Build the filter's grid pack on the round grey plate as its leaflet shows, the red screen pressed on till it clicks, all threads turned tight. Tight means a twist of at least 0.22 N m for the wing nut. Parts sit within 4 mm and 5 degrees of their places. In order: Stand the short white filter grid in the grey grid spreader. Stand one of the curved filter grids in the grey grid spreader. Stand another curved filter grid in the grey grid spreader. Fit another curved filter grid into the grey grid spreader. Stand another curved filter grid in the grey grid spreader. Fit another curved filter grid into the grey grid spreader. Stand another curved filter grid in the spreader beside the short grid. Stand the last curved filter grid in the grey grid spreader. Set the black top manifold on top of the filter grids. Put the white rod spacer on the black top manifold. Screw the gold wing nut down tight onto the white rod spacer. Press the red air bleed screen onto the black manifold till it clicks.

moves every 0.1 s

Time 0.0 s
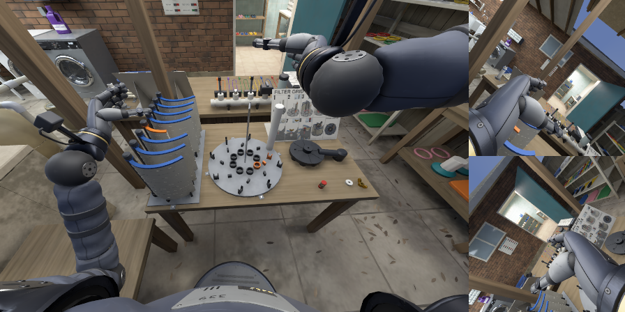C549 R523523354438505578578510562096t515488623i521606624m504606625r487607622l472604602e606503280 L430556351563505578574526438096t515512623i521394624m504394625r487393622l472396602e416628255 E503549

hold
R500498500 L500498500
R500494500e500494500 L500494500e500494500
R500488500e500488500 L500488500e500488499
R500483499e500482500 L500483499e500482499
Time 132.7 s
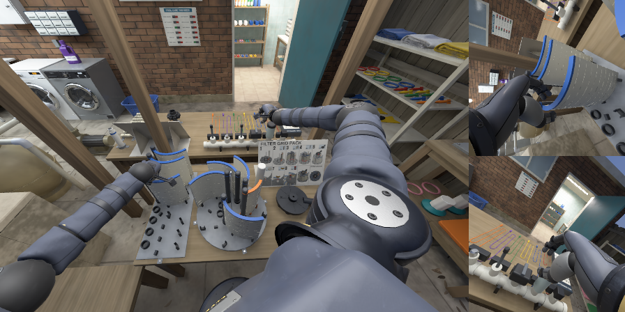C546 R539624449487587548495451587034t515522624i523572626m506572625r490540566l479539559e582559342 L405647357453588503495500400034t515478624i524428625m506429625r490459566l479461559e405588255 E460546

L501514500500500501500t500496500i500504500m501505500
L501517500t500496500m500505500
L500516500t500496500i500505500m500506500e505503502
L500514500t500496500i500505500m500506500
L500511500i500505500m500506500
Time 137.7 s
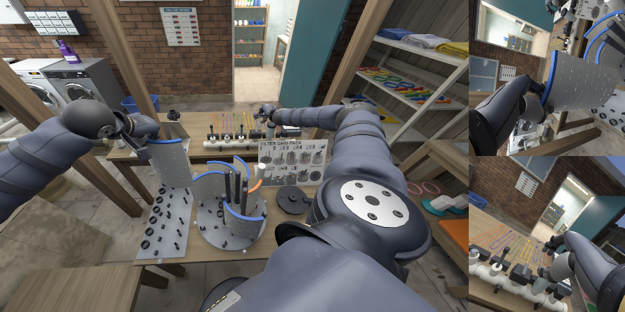C546 R539624449487587548495451587034t515522624i523572626m506572625r490540566l479539559e582559342 L431584346459588526449502414005t515465623i523446625m506445625r490457556l478459551e391562252 E460546

L532497483501518499500t508450465m497530477
L533497483501519499500
L532497483501519499500
L532497483501518499500
L532497484500518499500
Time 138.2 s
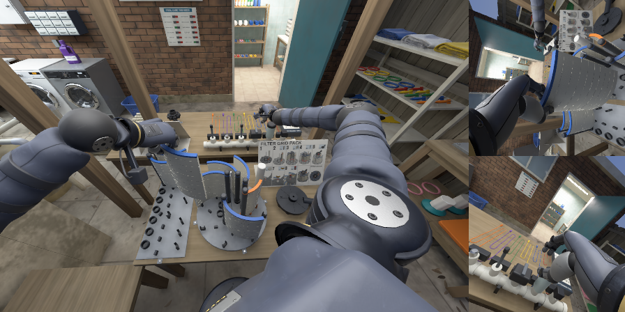C546 R539624449487587548495451587034t515522624i523572626m506572625r490540566l479539559e582559342 L447583338470587539425504433005t515465623i523446625m506445625r490457556l478459551e390564250 E460546

L532497484500518500500
L532497484501518500500
L532498484501519499500
L532499484501519499500
L532504484501519499500
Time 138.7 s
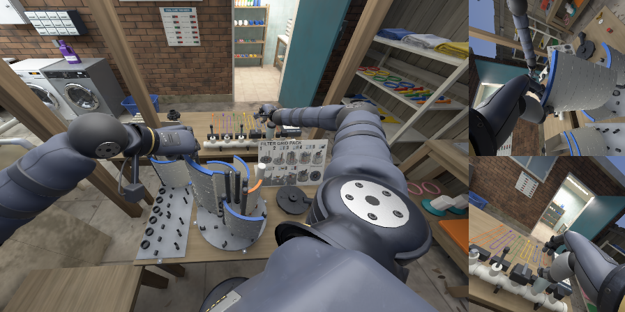C546 R539624449487587548495451587034t515522624i523572626m506572625r490540566l479539559e582559342 L466582329487587549406505466005t515465623i523446625m506445625r490457556l478459551e392566252 E460546

L530513484500518499500
L524529488500514499500
L516543492500509499500
L508551495500505499500e502529490
L502553498e501527488
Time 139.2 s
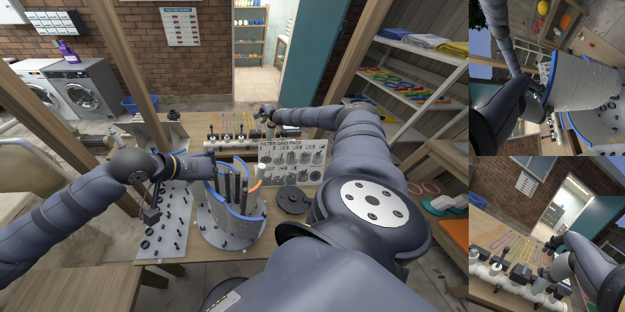C546 R539624449487587548495451587034t515522624i523572626m506572625r490540566l479539559e582559342 L476602325498587550401506485005t515465623i523446625m506445625r490457556l478459551e394578251 E460546

L500553499
L500553499
L500553499
L500553499
L500551499
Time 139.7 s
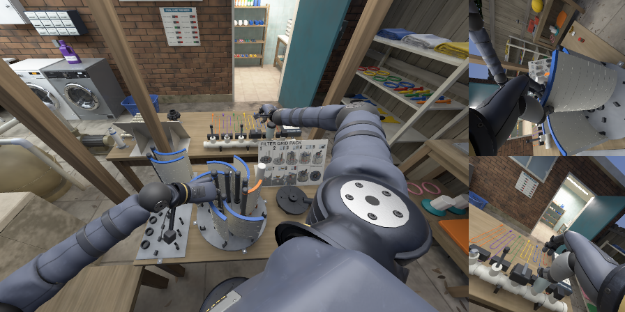C546 R539624449487587548495451587034t515522624i523572626m506572625r490540566l479539559e582559342 L476631325498587550401507485005t515465623i523446625m506445625r490457556l478459551e397592244 E460546

L500548499
L500537499t507450466i493528483m497531476
L500525499
L500512500
hold
